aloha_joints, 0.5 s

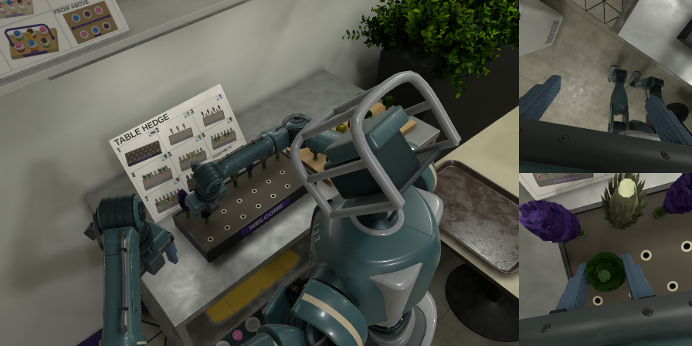R joints 83 14 -85 88 63 -94 90, 527 -28 955, 32 -11 -94, -31 -95 1, 42. L joints 130 64 -96 110 117 -112 50, 362 298 1183, 1 0 -100, 0 -100 0, 110. Torso joints 399. Base. Camera -81 519 1897, 41 -57 -71, -84 -53 -6
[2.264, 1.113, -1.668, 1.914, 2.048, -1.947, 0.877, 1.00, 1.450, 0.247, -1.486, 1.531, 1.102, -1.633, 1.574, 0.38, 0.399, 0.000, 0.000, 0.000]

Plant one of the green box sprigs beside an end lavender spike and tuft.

[2.263, 1.113, -1.669, 1.914, 2.047, -1.945, 0.876, 1.00, 1.452, 0.253, -1.483, 1.540, 1.100, -1.632, 1.573, 0.52, 0.399, 0.000, 0.000, 0.000]
